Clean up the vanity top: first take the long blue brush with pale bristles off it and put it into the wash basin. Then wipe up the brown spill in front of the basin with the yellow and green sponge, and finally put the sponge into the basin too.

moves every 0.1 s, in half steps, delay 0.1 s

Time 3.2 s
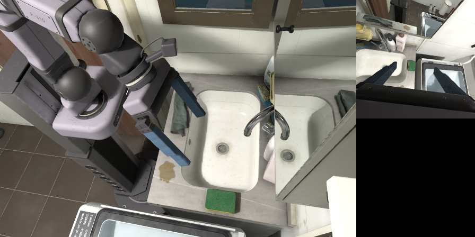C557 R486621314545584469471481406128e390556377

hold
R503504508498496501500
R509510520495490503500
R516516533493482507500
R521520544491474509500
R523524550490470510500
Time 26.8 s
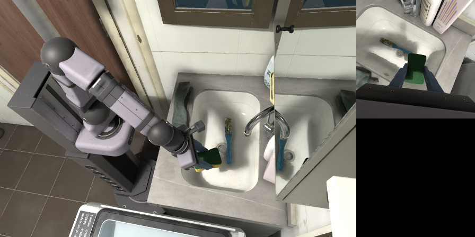C557 R495706335539592506516499401052e414596362

R531590527499500506500
R521594520
R513594508500500503500
R504590502
R502572499
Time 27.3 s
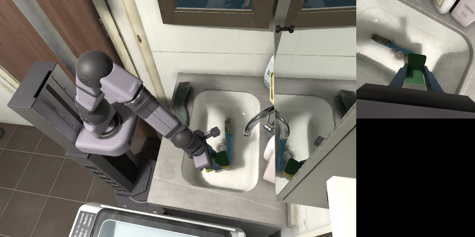C557 R500729339535593505516499401052e429602357

R499554498
R499540498
R499532498
R500518500
hold
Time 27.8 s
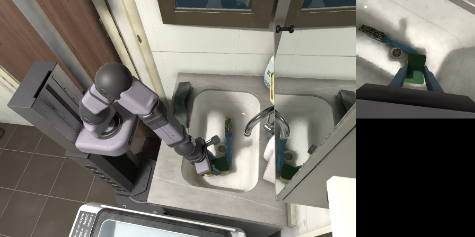C557 R500742339535593505516499401052e439610352

R500500500
hold
R500500500500500500517
hold
hold
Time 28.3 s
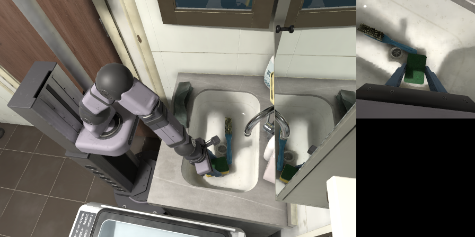C557 R500742339536593505516499401069e439610352

hold
R500500500500500500515
R500498500
R500494500
R500476500
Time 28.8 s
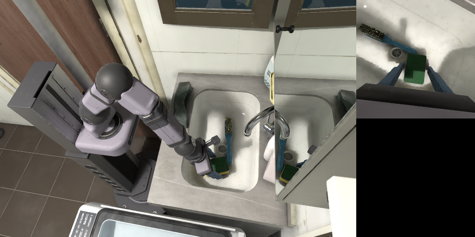C557 R500741339536593505516499401084e439610352

R500456500
R498436501
R497420500500500500506
R493412500
R488408501500500500516
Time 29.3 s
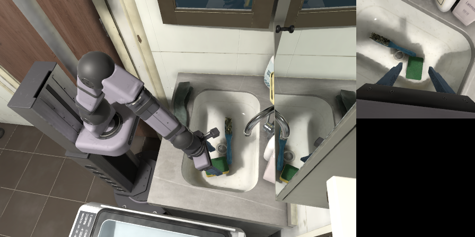C557 R500726339536593505516499401090e430603356

R482408503
R476408504501500502515
R475414506
R476420504500500500507
R482438505
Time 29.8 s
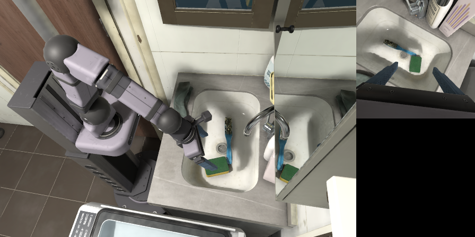C557 R493699340536593505516499401128e408594367

R488458504
R494480502
hold
R500500500
hold
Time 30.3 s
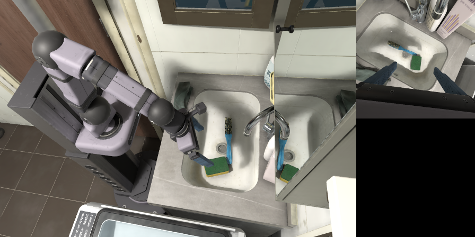C557 R491693341536593505516499401128e404593369

hold
hold
hold
hold
hold
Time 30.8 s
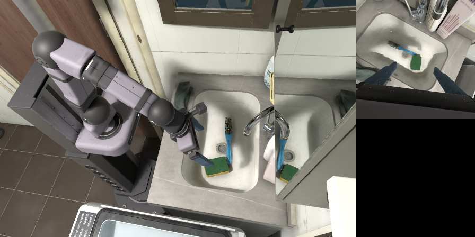C557 R491693341536593505516499401128e404593369

hold
hold
hold
hold
hold
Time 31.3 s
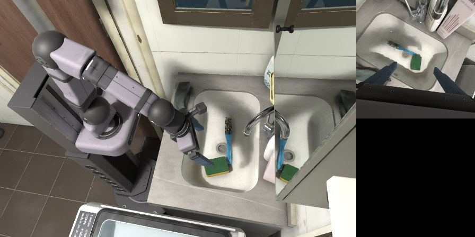C557 R491693341536593505516499401128e405593369

hold
hold
hold
hold
hold
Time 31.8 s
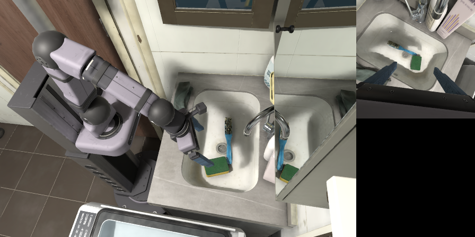C557 R491693341536593505516499401128e405593369

done
